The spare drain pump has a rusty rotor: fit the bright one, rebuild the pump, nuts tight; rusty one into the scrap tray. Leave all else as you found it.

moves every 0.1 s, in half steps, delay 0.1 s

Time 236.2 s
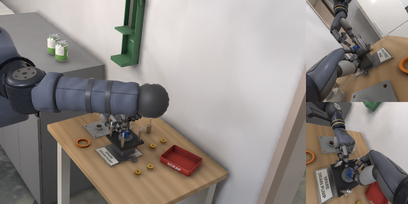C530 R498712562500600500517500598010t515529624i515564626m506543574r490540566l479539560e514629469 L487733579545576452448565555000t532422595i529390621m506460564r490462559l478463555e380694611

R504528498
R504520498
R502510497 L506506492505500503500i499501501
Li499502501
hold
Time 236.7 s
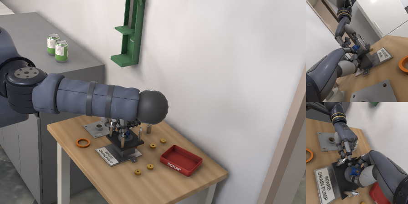C530 R498718562500600500518500598014t515526624i515567626m506543574r490540566l479539560e514632469 L487733579545576452449566555000t532422595i529389621m506460564r490462559l478463555e381694611

Li499501501
hold
R507502497 Li500501501
R509504497
hold
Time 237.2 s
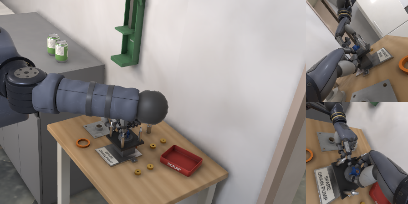C530 R499718562500600500518500598014t515526624i515567626m506543574r490540566l479539560e514632469 L487733579545575452449566555000t532422595i529390621m506460564r490462559l478463555e381694611

hold
R504502498
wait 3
Rt500504500i500494500
hold
Rt500504501i500494500
Rt500501500i500498499 Li500501500
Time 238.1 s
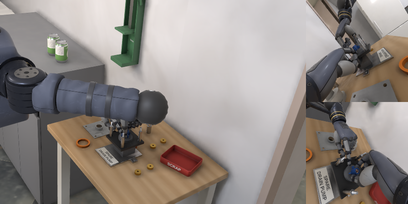C530 R499718562500600500518500598009t515529624i515562626m506543574r490540566l479539560e514632469 L487733579545575452449566555000t532422595i529390622m506460564r490462559l478463555e381694611

Rt501510497i502489496m500500499r500500499l500500499
Rt502520493i503480492m500500497r500500497l500500497
R501498498t502518494i503483494l501500497 Li500502500
R499492497i503483494m500500497r500500497 Li500502501
R499486497t502518494i503482493m500500497r500500497l501501497
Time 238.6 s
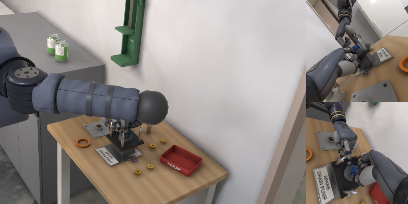C530 R499718562500600500518500598006t515531624i516560625m506544571r490540563l479539557e514632469 L488733579545575452449566555000t532422595i529390621m506460564r490462559l478463555e381694611

R498480499t503522493i504478491m500500497 Li500503501
R498474499t503525490i505474488m500500497r500500497l500500498 Li500503501
R499474497t504529488i506471486m500500497r500500497l500500498
R499476497t504532485i506468483m500500497l500500498
R501470498t505535483i507466481m500500497r500501497l500501498e498474499
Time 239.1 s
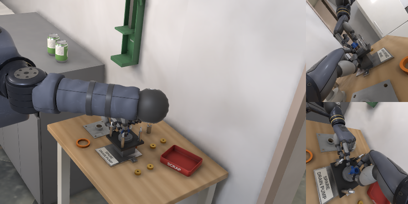C530 R499714562500600500518500598005t514532624i516559625m507544567r490540559l479539554e514630468 L488733579545575452449566555000t532422595i529390621m506460564r490462559l478463555e381694611

R501468498m500500497
R499470497t506532485i506468482m500500497l500501499 Li500503502
R501484496t506530487i506469484m500501498r499501499l500501499
R504500498t505528488i505471486
Rt504521492i504478490m500501499r500501499l500501499
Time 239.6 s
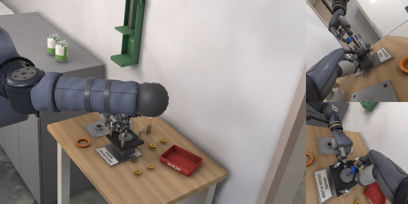C530 R498708562500600500518500598005t515533624i516559625m507545563r490541557l478541551e514625467 L488733579545575452449566555000t532422595i528390622m506460564r490462559l478463555e381694611

Rt503513496i503485495m500501498r500501498l500501499 Li501502500
Rt502509497i501490496 Li501501500
R502488497t502508498i502491497m499500500r500502499 L504500491i501502501
R502462497t501508498i501491497m500500501 L503490492
R511442488r500501500 L501480496
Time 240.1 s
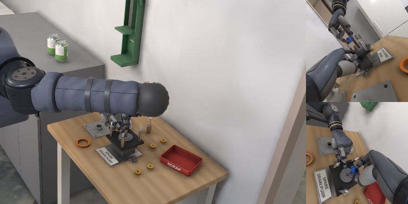C530 R499706562500600500518500598007t516531624i516559625m506546562r490543555l478542550e514625467 L488732579544576452448565555000t532422595i528392622m506460564r490462559l478463555e381694611

R521434473i501492498 L494474501i501501500
R533448452500514500500e486490432 L481466516i501498499
R547474433502538497500t501508498 L469456534i500497499
R556496422501550496500 L458448546
R559504422501546496500t501510497i502490496 L450444555e448468544
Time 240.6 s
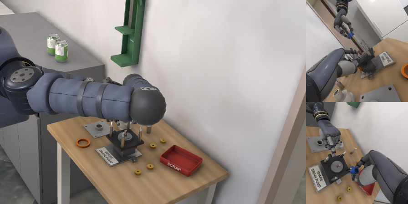C530 R508694549502600501536498593007t516531624i516560625m507546562r490543555l478542550e510621452 L483723583544577454448564557000t532422595i529391622m506460564r490462559l478463555e376690617

R559506422501542496500t501512497i502488496 L446444560i500500499e444464542
R560508420501544496500t501509498i501490497 L445446562e447466534
R558518423502546497500i501492498 L442452562e446468529
R552536429502546497500i501492497 L441458564e447470524
R544556440499534497500t501511497i502490496 L442462567e450472519
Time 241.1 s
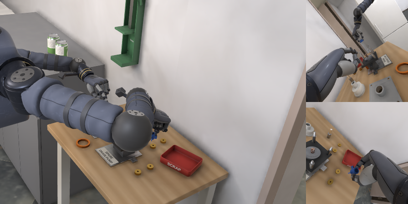C530 R526699526505600502574495567007t516531624i516560625m507546562r490543555l478542550e502629431 L466707601544577454448564557000t532422595i529391621m506460564r490462559l478463555e357679628

R534572458499516497500t501508498i501491497 L441464568e451470518
R520584475t501507498i501493498 L441464568e454470514
R508590488e510528517 L441462568e457468514
R502592497t500508498i501491498 L442464567e460468512
R500592500t501510497i502489497 L444464563e464470509
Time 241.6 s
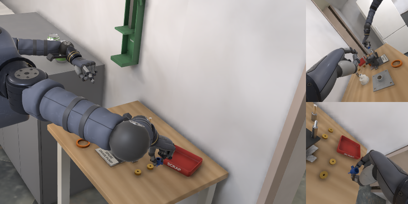C530 R531721520507600501579494561007t516531624i516560625m507546562r490543555l478542550e503635434 L449697620544577454448564557000t532422595i529391621m506460564r490462559l478463555e345671632

R500580500t501512496i502487495 L450470555e471474507
R498564499t501514495i502486494 L462478544e479478505
R500544500t502516495i503484494 L476486527e489488502
R500528500t501511497i501491497 L490494510
R500514500t501507498i501494498
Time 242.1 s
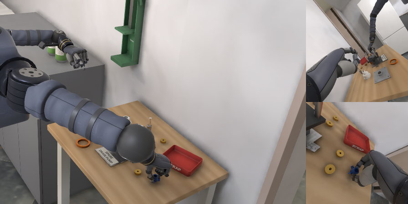C530 R531737520507600501579494561007t515531624i516559625m507546562r490543555l478542550e506641440 L440692630544577454448564557000t532422595i529391621m506460564r490462559l478463555e340666633

R500504500
hold
hold
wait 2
R497498501
hold
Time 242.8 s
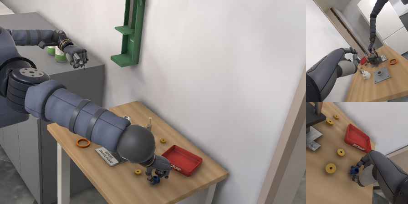C530 R531738520507600501579494561007t515531624i516559625m507546562r490543555l478542550e506641440 L441692630543577454448564557000t532422595i529391621m506460564r490462559l478463555e340666633

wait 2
R500502500t500504499i500496499
R500504500t499500500i500499500
Rt500498500i500502500
R500494500t500497500i500503500
R500474500t501496500i500504500
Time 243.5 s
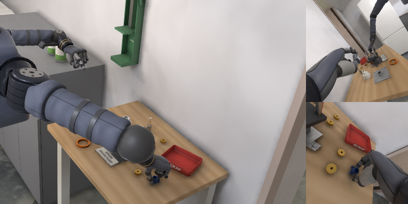C530 R530738520507600501579494561010t515529624i516561625m507546562r490543555l478542550e506641440 L440692630543577454448564557000t532422595i529391621m506460564r490462559l478463555e340666633

R500450500t500492500i499509500m500500502r500499502l500499501
R500430500t500485500i500517500m500497504r500498506l501498505
R500420500t500482500i500520500m500499506r500498504l500498504
R500416500i500515500m500500506r500498506l501498506
R499416502t500493500m499500506r500499505
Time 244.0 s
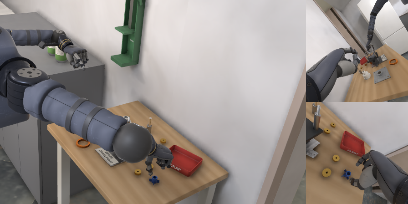C530 R531721520507600501579494561036t515512624i515581625m507544567r490541560l478540555e503635432 L440692630543577454448564557000t532422595i529391621m506460564r490462559l478463555e340666633

R494418508m499500505l501499504
R486420520m500499504e496476495 Le502500501
R473428535499500502500r500500502
R462440552
R453460565499500504500
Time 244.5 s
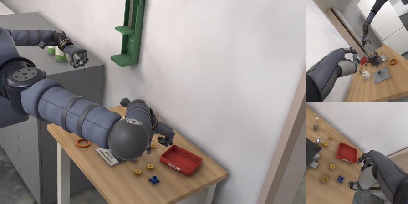C530 R526700526506600501579494561042t515507624i515586625m506543574r490540565l479539559e503630433 L440692630543577454448564557000t532422595i529391621m506460564r490462559l478463555e340666633

R446480575
R443492580499500504500e540482591 L500500500
R440498580499500504500e536482600
R440500580499500504500e529486603
R441504578499500504500
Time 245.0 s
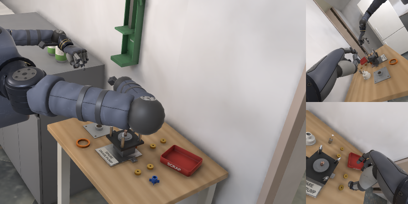C530 R510696546503600500579498561042t515507624i515586625m507543574r490540566l479539559e513625459 L441692630543577454448564557000t532422595i529391621m506460564r490462559l478463555e340666633

R444516573
R451534564501500503500
R469558542e502530567
R486576517e503538538
R495570504e499540519
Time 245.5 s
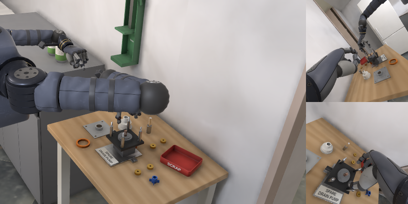C530 R498706562500600500579500561042t515507624i515586625m507543574r490540566l479539559e514632480 L440692630543577454448564557000t532422595i529391621m506460564r490462559l478463555e340666633

R499552497e500528507
R501528498e499514504
Re500506500
hold
hold
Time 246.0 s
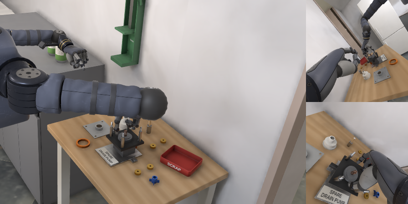C530 R498715562500600500579500561042t515507624i515586625m507543574r490540566l479539559e514636481 L441692630543577454448564557000t532422595i529391621m506460564r490462559l478463555e340666633

hold
Rt500498501i501503501m499500505
Rt500492501i503510501m499505523
Rt500486500i506513500m498529544
Rt500484498i506516498m498554543
Rt500488498i506511498m500555526
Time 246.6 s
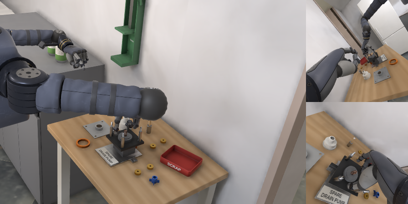C530 R498715562500600500579500561057t515500625i518595626m505549599r490540566l479539559e514636481 L440692630543577454448564557000t532422595i529391621m506460564r490462559l478463555e340666633

Rm503534507
Rm502516500
hold
hold
R500502500t500514501i500489501m500490500
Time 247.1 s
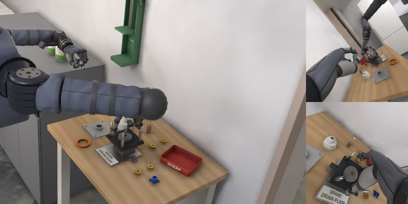C530 R498715562500600500579500561096t515488623i524606624m506606625r490540566l479539559e514636481 L440692630543577454448564557000t532422595i529391621m506460564r490462559l478463555e340666633

R500506500t500517501i500485501m500488500
R498506499t500515501i500486500m500488500
R499506497t500506500i500490500m500488500
R501506498t500505500i500495500m500495500
R501506498m500495500
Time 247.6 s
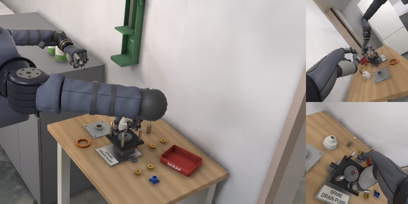C530 R498716562500600500579500561071t515505624i524589625m506592625r490540566l479539559e514637481 L440692630543577454448564557000t532422595i529391621m506460564r490462559l478463555e340666633

R500504500t500504500i500498500m500499500
R500506500t500510500i500495500m500495500r500500498l500501499
R500512500t499500500i500499500m501498500r499500500l500501500
R500518500t500498500i500501500l500500501
R500520500t500495500m500501500r500500501l500500501
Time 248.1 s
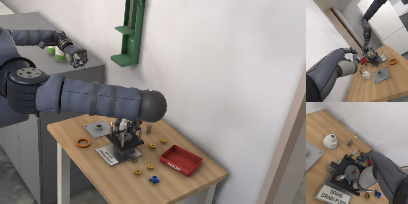C530 R498718562500600500579500561057t515513624i524583625m506585625r490540565l479539559e514638481 L440692630543577454448564557000t532422595i529391621m506460564r490462559l478463555e340666633

R498520499
R498512499
hold
hold
Rt500509500i500492500m500492500
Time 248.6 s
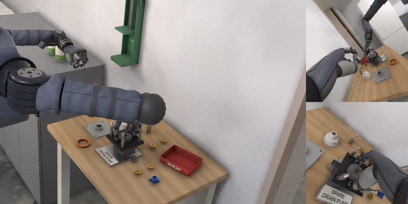C530 R498722562500600500579499561063t515508624i524585625m506586625r490540566l479539560e514640482 L440692630543577454448564557000t532422595i529391621m506460564r490462559l478463555e340666633

Rt500503500i500499500m500499500
Rt500508500i500497500m500497500r500500499l500500499
Rt501513499i499495500m500495499r500500497l501500497
Rt501516498i499492499m500492499
Ri499493499r500500497
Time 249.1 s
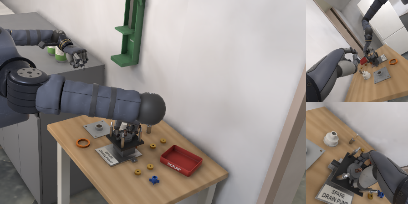C530 R498722562500600500579500561048t515517624i523579625m506581625r490540563l479539557e514640482 L440692630543577454448564557000t532422595i529391621m506460564r490462559l478463555e340666633

R502494501t500513498i500492499m500492499r500500497l501500498
R502482501m500492499l500500498
R500472500r500500497l500500498
R498468499r500500497l500500498e502474497
R500468500e502474497
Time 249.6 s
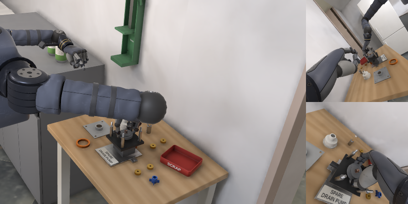C530 R498717562500600500579500561048t515517624i524578625m506580625r490540560l479539554e514637481 L441692630543577454448564557000t532422595i529391621m506460564r490462559l478463555e340666633

R500470500t501514498r500501497l500501498
R500466500
R500458500
R500454500r499501499l500501499
R500454500
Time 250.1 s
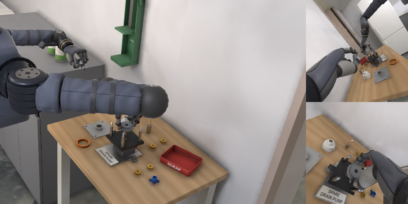C530 R498706562500600500579500561048t515517624i524578625m506580625r490541557l479540552e514632479 L441692630543577454448564557000t532422595i529391621m506460564r490462559l478463555e340666633

R500468500
R500486500r500502499l500501499
hold
hold
R507498473499514502500e500490486
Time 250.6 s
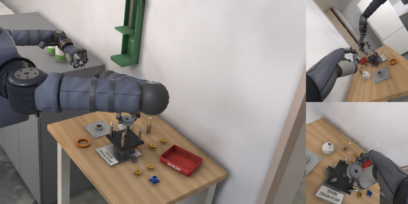C530 R498702562500600500579500561048t515517624i524578625m506580625r490543556l478542551e514630478 L441692630543577454448564557000t532422595i529391621m506460564r490462559l478463555e340666633

R513496443499530502500
R520492419498542499500
R525492403498548499500
R527492397498552499500e494500435
R526494399496556499500e493500439
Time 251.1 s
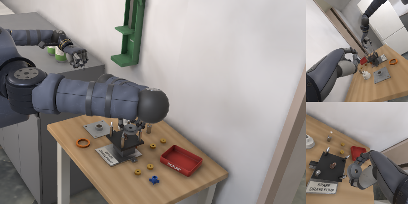C530 R504701540500600499596500527048t515517624i524578625m506580625r490543556l478542551e514629464 L441692630543577454448564557000t532422595i529391621m506460564r490462559l478463555e340666633

R525500401496562499500e492502448
R524512402496566499500
R521534413496552499500
R518560428497532501500
R513582453498516499500
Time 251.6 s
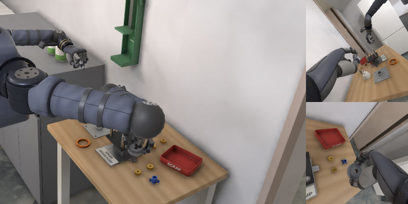C530 R509705517499600497598500480048t515517624i524578625m506580625r490543556l478542551e512632453 L440692630543577454448564557000t532422595i529391621m506460564r490462559l478463555e340666633

R507592476e501534506
R503596492e505534521
R500592500e505538528
R499578502e503536527
R498560499e502526521
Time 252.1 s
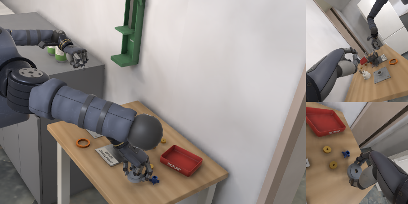C530 R511732513500600496597499476048t515517624i524578625m506580625r490543556l478542551e511644456 L440692630543577454447564557000t532422595i529391621m506460564r490462559l478463555e340666633

R499538497
R500522500
R500510500
hold
hold
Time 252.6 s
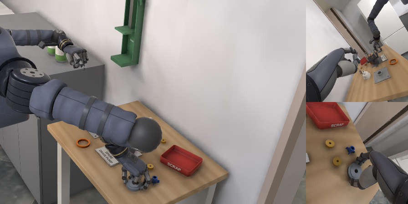C530 R511738513500600497597499476048t515517624i524578625m506580625r490543556l478542551e511646458 L440692630543577454448564557000t532422595i529391621m506460564r490462559l478463555e340666633

R500502500t500510499i499495500m500494499
R500504500t500504500i500498500m500498500
Rt500499500i500501500m500501500
R500498500t500498500i500502500m500502500
R500474500t500496500i500503500m500503500
R500446500t500496500i500504500m500504500
R498426499t500493500i500505500m500505500r500498504l500498504
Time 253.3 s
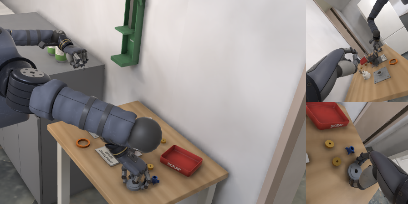C530 R511734513500600497597500476053t515514624i524581625m506583625r490543556l478542551e511644455 L441692630543577453447564557000t532422595i529391621m506460564r490462559l478463555e340666633

R500416500t500495500i500504500m500502500r500499503l500499503e498460472
R499412502m500501500r500498507l501498506e497458476
R499412504r500499504l501500503e496460481
R498414513r500500504l500500503e500464493
R493418527500496500500r500500502l500500502e502470508
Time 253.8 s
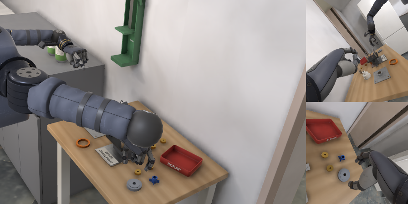C530 R511711513500600497597499476063t515508624i524586625m506586625r490541562l478540556e511634450 L440692630543577454448564557000t532422595i529391621m506460564r490462559l478463555e340666633

R486430551500478500500r500500502e507472525
R480444571501460498500r500500502e510472538
R475466585501448498500r500500502l501500501e510482548
R475484597504442498500r500499501e511486551
R475496599504444498500r500499501e510490560
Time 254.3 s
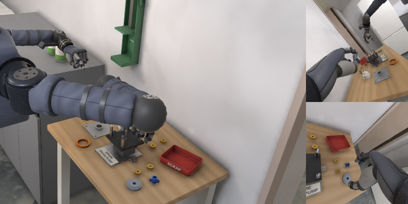C530 R506696531502600498600498508063t515508624i524586625m506586625r490541565l479540559e513627460 L440692630543577454448564557000t532422595i529391621m506460564r490462559l478463555e340666633

R473500598504444498500l500499501e507494556
R473504596504438498500e505500542
R476510588504436498500e503502531
R480534571504458498500e504514539
R486560551503484499500e501534554
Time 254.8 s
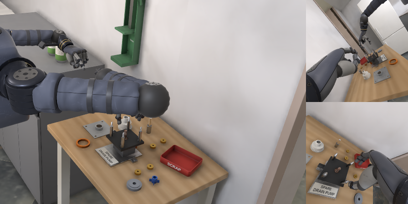C530 R499696555504600501583496556063t515508624i524586625m506586625r490540566l479539560e514626471 L440692630543577454448564557000t532422595i529391621m506460564r490462559l478463555e340666633

R492566529e502540540
R498554511e499532519
R500530500
hold
R499500497
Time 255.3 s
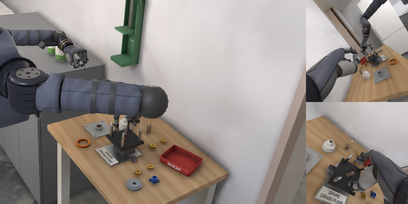C530 R497710562504600503579495562063t515508624i524586625m506586625r490540566l479539560e514634480 L441692630543577454447564557000t532422595i529391621m506460564r490462559l478463555e340667633

hold
Rt500504500i500496500m500496500
R500502500t500512500i500488500m500488500
R501504498t500512500i500488500m500488500
R501504498t500511500i500488500m500488500
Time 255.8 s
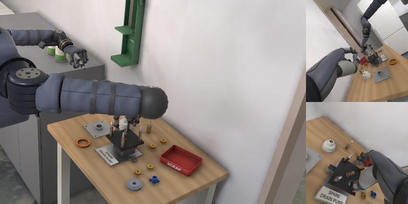C530 R497710562504600503579495561054t515512624i524581625m506581626r490540566l479539560e514634480 L440692630543577454448564557000t532422595i529391621m506460564r490462559l478463555e340666633

R501504498t500510500i500495500m500494500
R501504498i500495500m500494500
R501504498t500503500i500496500m500496500
R500504500i500498500m500498500
R498504499t500506498i499496499m500496498r500500499l500500499
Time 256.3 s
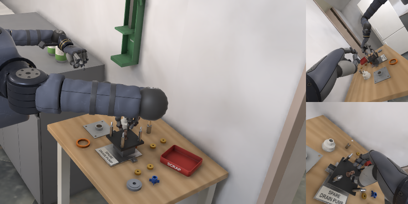C530 R498711562504600503579495561027t515526625i524569625m506568626r490540566l479539560e514635479 L440692630543577454448564557000t532422595i529391621m506460564r490462559l478463555e340666633

R499504497t500503499i500498499m500498499
R501506498t501507498i499496499m500496499r500500498l500501498
R500512500t501510498i499495499m500495499r500500497l501501497
R500518500t501511497r500500497
R500522500t499494502i501503501m500503501r500500502l500500502
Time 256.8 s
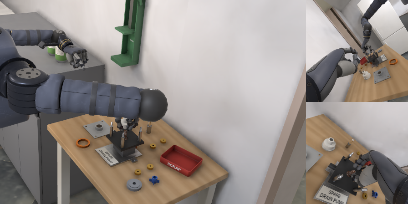C530 R498714562504600503579495562012t516535622i523562624m506562624r490540563l479540557e514637480 L440692630543577454448564557000t532422595i529391621m506460564r490462559l478463555e340666633

R500520500r500500502l500499503
R500512500r500500502
Rr500500501
hold
hold
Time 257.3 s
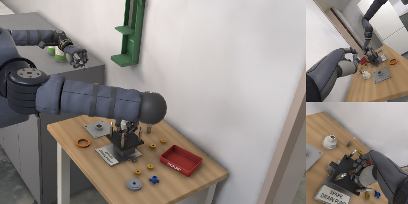C530 R498717562504600503579495561024t515527624i524566625m506566625r490540566l479539560e514639480 L440692630543577454448564557000t532422595i529391621m506460564r490462559l478463555e340666633

Rt500506500i500496500m500496500
hold
Rt500506500i500495500m500495500
Rt500505500i500495500m500495500
Rt500505500i500495500m500495500
Rt500505500i500495500m500495500
